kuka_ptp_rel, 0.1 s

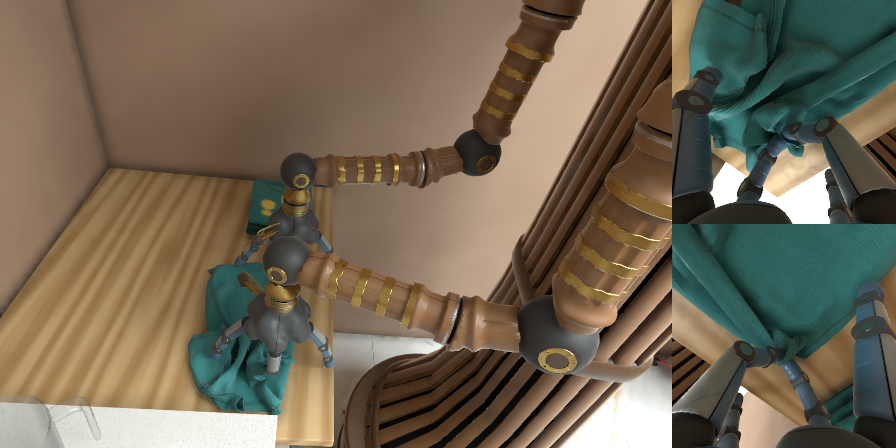R joints -25 1 7 89 1 -88 100, 522 -86 28, 1 3 -100, 14 -99 -3, 1, tips 0 -12 175, 129 0 171, 0 9 174, -116 0 177. L joints -52 -8 39 97 4 -88 111, 504 187 36, 5 1 -100, 14 -99 0, 2, tips 0 12 175, 116 0 177, 0 -10 173, -115 0 177. Torso joints 624. Camera 410 694 827, 1 -77 -63, -99 -11 12

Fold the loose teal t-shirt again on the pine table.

R: PTP_REL {A1 -0.07, A2 -0.41, A3 -0.07, A4 0.84, A5 0.01, A6 -0.11, A7 0.15}
R: GRIP(0.6)
L: PTP_REL {A1 -1.88, A2 -0.55, A3 1.27, A4 1.05, A5 0.46, A6 -0.75, A7 0.73}
L: GRIP(0.3)
